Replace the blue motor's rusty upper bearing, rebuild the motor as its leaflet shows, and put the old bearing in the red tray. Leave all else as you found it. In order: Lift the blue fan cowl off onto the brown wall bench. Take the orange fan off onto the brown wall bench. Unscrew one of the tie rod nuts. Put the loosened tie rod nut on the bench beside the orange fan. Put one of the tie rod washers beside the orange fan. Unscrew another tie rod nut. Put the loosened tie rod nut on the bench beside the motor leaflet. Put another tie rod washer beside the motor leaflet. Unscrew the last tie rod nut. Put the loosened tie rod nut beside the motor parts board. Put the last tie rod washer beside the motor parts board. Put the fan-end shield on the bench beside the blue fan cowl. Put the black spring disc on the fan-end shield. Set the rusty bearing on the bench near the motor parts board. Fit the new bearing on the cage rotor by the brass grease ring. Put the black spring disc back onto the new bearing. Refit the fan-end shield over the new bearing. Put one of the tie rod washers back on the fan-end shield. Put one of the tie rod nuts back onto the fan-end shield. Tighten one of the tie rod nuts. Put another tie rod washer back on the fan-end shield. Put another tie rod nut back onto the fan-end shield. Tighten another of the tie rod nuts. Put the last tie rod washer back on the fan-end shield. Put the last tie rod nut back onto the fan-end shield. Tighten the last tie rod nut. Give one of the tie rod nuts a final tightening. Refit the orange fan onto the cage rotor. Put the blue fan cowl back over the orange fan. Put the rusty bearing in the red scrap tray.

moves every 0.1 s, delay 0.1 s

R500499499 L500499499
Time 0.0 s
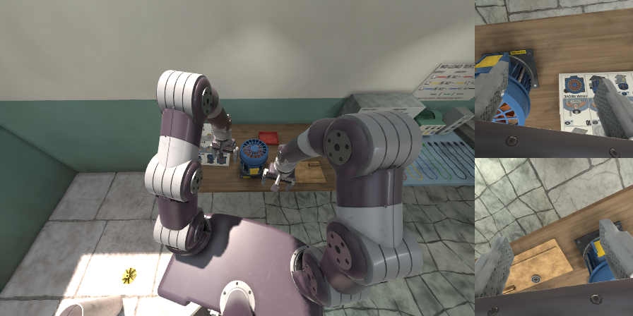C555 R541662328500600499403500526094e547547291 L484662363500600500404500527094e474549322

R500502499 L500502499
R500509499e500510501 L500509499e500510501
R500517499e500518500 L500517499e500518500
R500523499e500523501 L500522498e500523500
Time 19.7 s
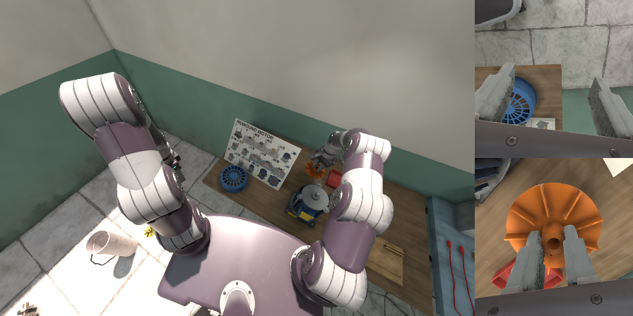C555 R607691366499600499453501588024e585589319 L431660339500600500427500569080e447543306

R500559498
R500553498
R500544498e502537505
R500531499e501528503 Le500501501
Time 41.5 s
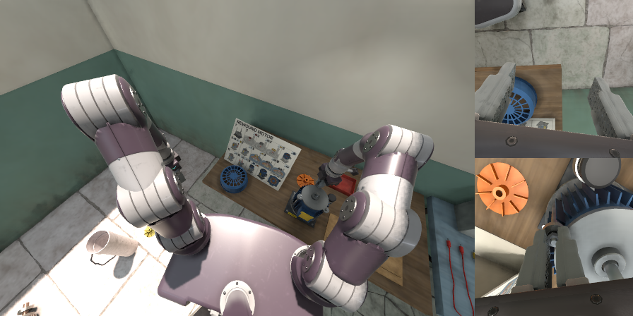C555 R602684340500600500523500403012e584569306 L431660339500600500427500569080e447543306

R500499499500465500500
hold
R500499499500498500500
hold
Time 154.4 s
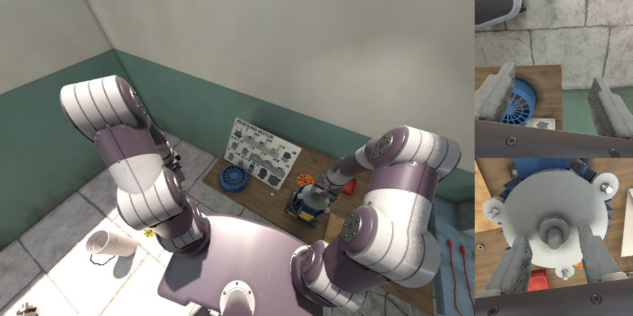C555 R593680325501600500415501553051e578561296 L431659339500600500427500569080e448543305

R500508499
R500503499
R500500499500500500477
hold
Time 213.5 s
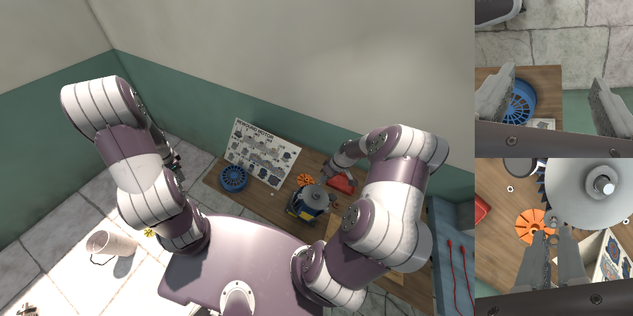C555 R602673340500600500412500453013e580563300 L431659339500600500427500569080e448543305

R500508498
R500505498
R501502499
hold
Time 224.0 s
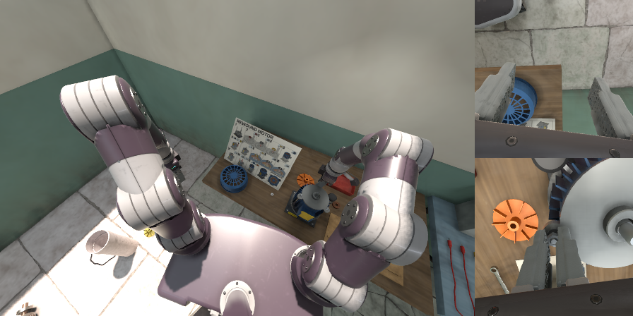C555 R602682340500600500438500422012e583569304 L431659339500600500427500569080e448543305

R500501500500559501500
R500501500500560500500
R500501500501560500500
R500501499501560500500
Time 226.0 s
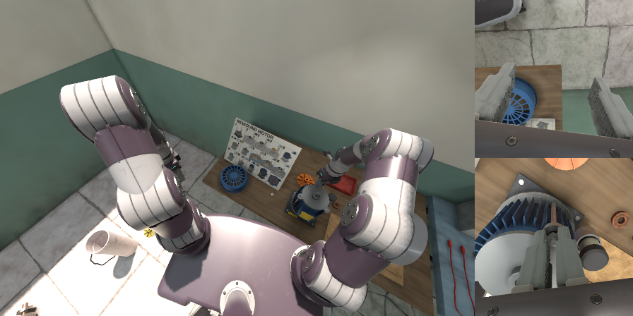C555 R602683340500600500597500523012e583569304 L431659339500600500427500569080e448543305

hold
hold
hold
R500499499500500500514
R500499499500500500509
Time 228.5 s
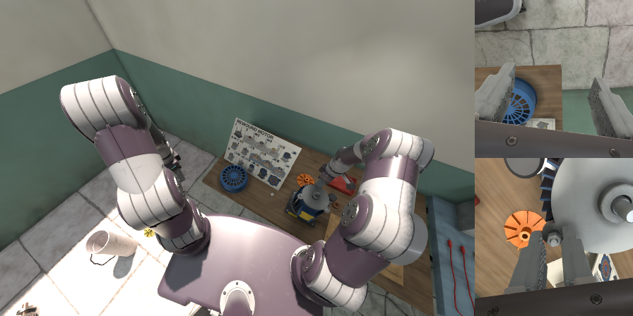C555 R602682340500600500429500430021e583569304 L431659339500600500427500569080e448543305

R500499499500442499500
R500499499500441499500
R499500499500441500500
R500500499500441500500
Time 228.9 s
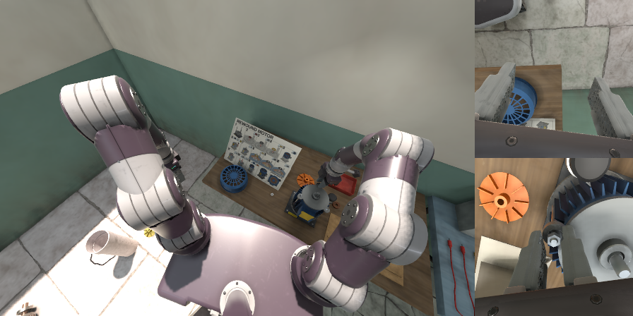C555 R602682340500600500507500400021e583569304 L431659339500600500427500569080e448543305

R500499499500443500500
R500499499500461500500
hold
R500499499500497500500
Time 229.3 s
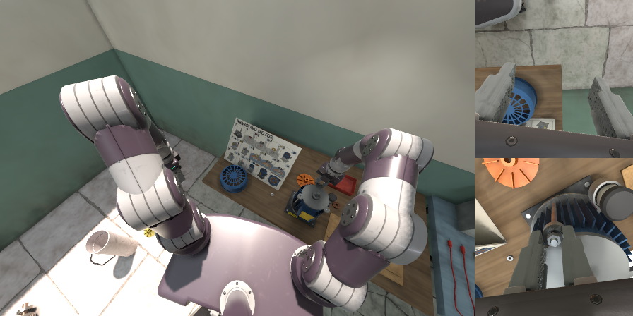C555 R602683340500600500568500427021e583569304 L431659339500600500427500569080e448543305

hold
R500499499501500500479
hold
hold
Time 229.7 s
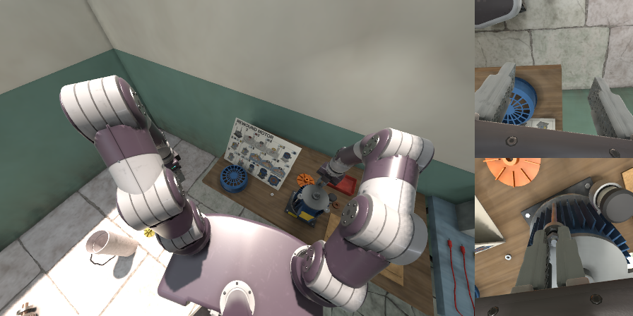C555 R602682340500600500569500428012e583569304 L431659339500600500427500569080e448543305

hold
R500499499500502500500
R500499499500520500500
R500499499500543500500
R500500499500555500500
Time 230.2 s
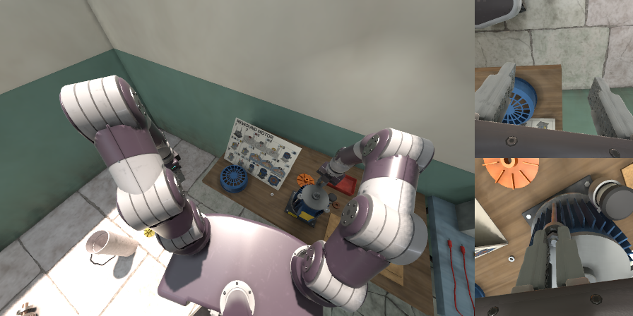C555 R602682340500600500560500420012e583569304 L431659339500600500427500569080e448543305

R500500499500558500500
R500500499500558500500
R500500499500558500500
R500500499500559500500
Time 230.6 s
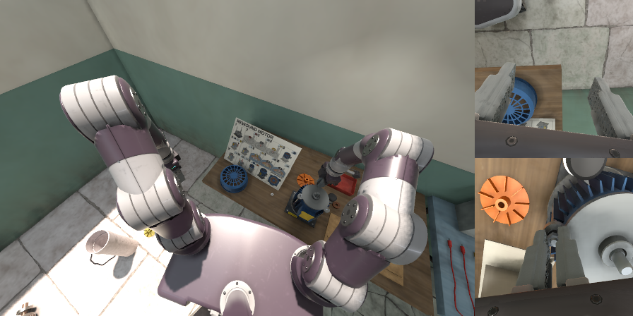C555 R602683340500600500480500402012e583569304 L431659339500600500427500569080e448543305

R500500499501559500500
R500500499501558500500
R500500499501558500500
R500500499501559500500
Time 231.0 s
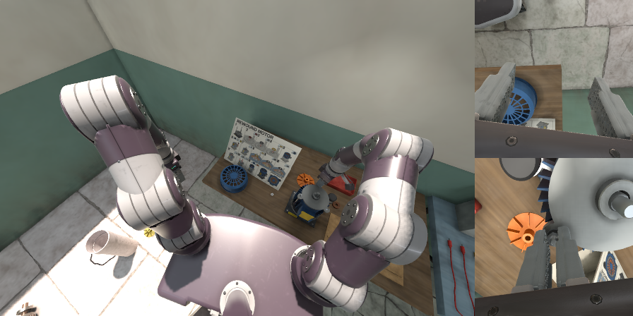C555 R602683340500600500412500452012e583569304 L431659339500600500427500569080e448543305

R500500499500559501500
R500500499500558501500
R500500499501559500500
R500500499501559500500
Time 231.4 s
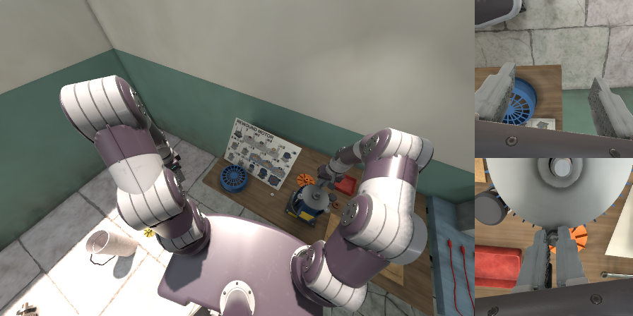C555 R602683340500600500407500536012e583569304 L431659339500600500427500569080e448543305

R500500499501559501500
R500500499501559501500
R500500499501559500500
R500500499500558500500
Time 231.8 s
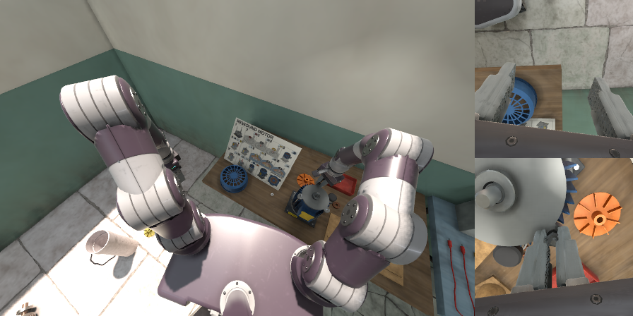C555 R602683340500600500469500595012e583569304 L431659339500600500427500569080e448543305

R500500499500559500500
R500500499501559500500
R500500499501559500500
R500500499501559500500
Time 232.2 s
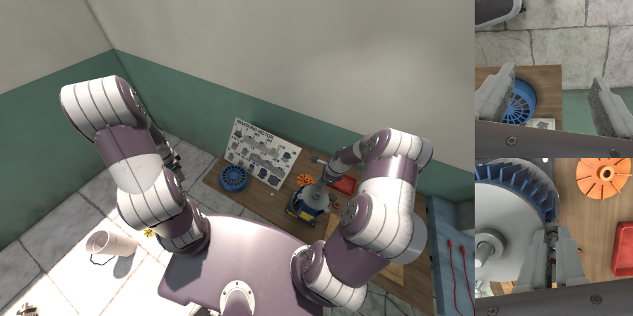C555 R602683340500600500552500585012e583569304 L431659339500600500427500569080e448543305

R500500499501557500500
R500500499501539500500
R500500499500516500500
R500500499500503500500
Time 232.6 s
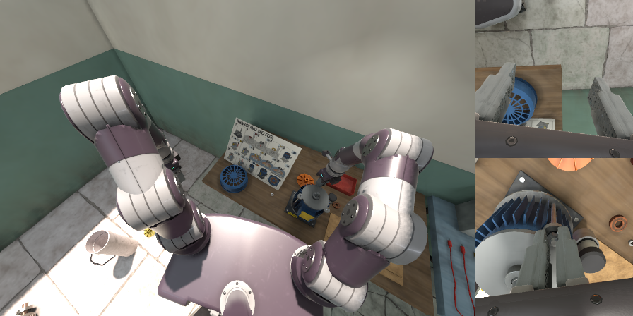C555 R602683340500600500597500526012e583569304 L431659339500600500427500569080e448543305

hold
R500500498500500500514
R500500498500500500509
R500499499500498500500
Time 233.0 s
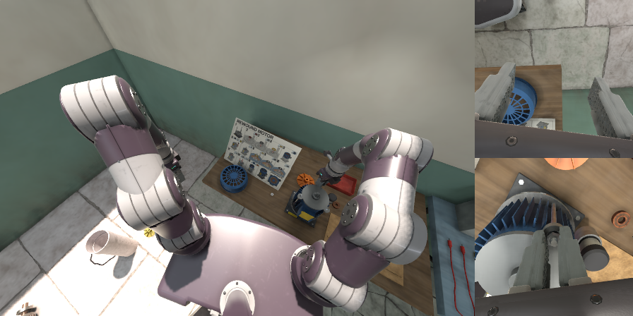C555 R602683340500600500597500523026e583569304 L431659339500600500427500569080e448543305

R500498500500480500500
R500499500500458500500
R500499499500445500500
R500499499500441500500
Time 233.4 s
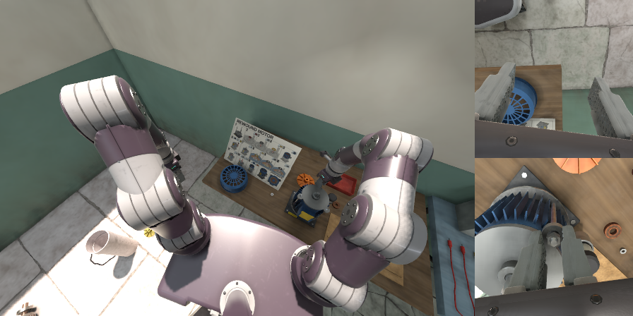C555 R602683340500600500586500551021e583569304 L431659339500600500427500569080e448543305

R500499499500441500500
R500500499500441500500
R500499499500441500500
R500499499500441500500
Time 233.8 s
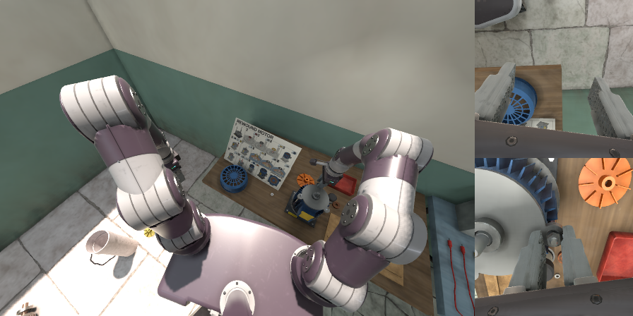C555 R602683340500600500516500599021e583569304 L431659339500600500427500569080e448543305

R500499499500441500500
R500500499500441500500
R500499499500442500500
R500499499500442500500
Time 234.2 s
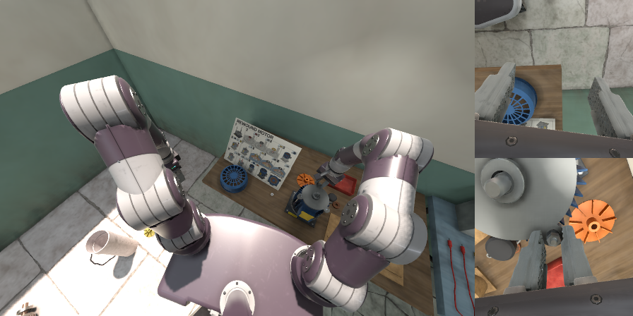C555 R602683340500600500435500576021e583569304 L431659339500600500427500569080e448543305

R500499498500441499500
R500499498500441499500
R500499499500441500500
R500499499500441500500
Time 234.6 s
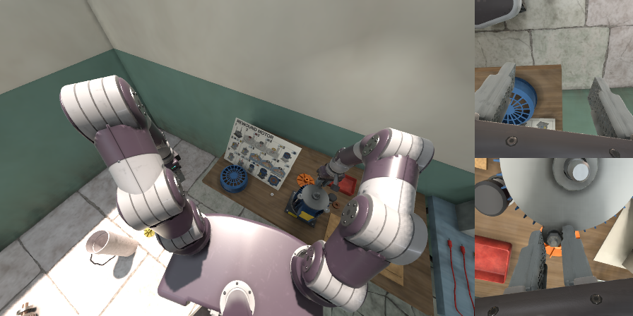C555 R602683340500600500400500499021e583569304 L431659339500600500427500569080e448543305

R500500499500442499500
R500500499500442499500
R500499499500441500500
R500499499500441500500
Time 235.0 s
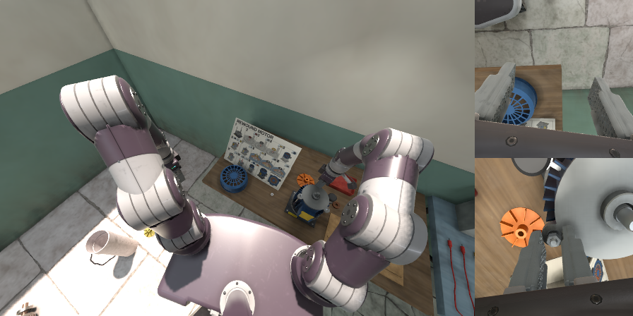C555 R602683340500600500436500423021e583569304 L431659339500600500427500569080e448543305

R500499499500441499500
R500499499500442499500
R500499499500442500500
R500499499500443500500
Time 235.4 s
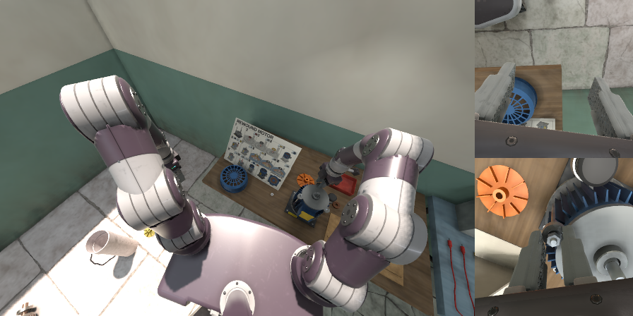C555 R602683340500600500518500402021e583569304 L431659339500600500427500569080e448543305

R500499499500460500500
R500500499500484500500
hold
R500499499
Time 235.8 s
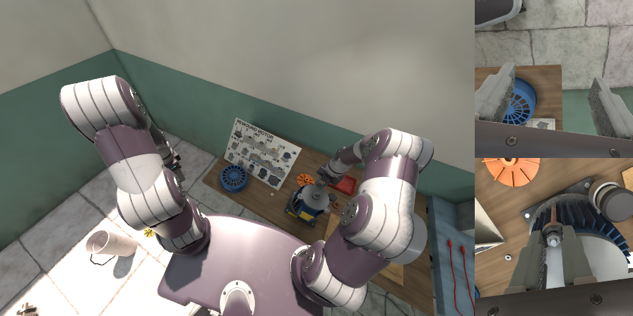C555 R602683340500600500569500427021e583569304 L431659339500600500427500569080e448543305

R500499499500500500479
hold
hold
R500499499501501500500
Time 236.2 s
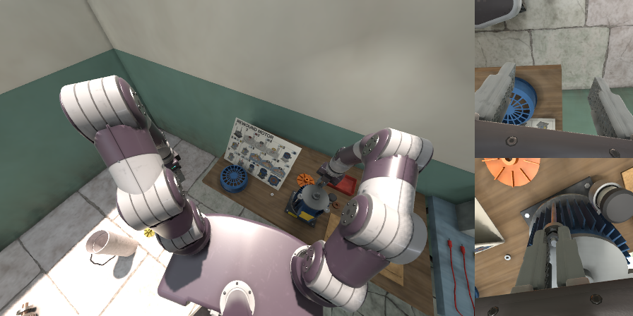C555 R602683340500600500569500428012e583569304 L431659339500600500427500569080e448543305

R500499499501502500500
R500499499500520500500
R500499499500543500500
R500499499500555500500
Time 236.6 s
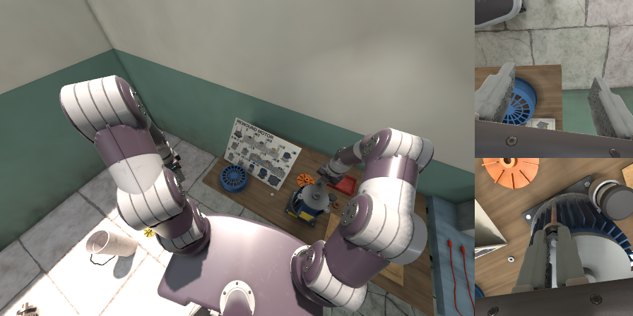C555 R602683340500600500560500420012e583569304 L431659339500600500427500569080e448543305

R500499499501558500500
R500499499501559500500
R500499499500558500500
R500499499500558501500
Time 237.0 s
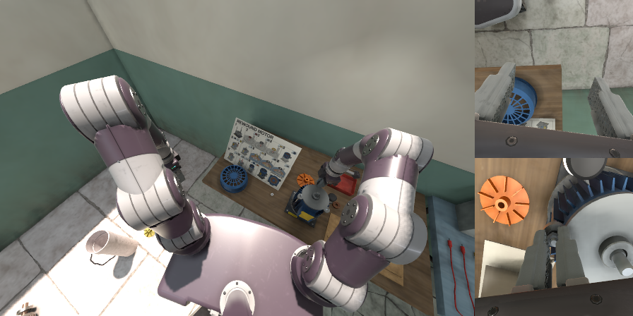C555 R602683340500600500480500402012e583569304 L431659339500600500427500569080e448543305

R500499499501559501500
R500499499501559500500
R500499499500558500500
R500499499500558500500
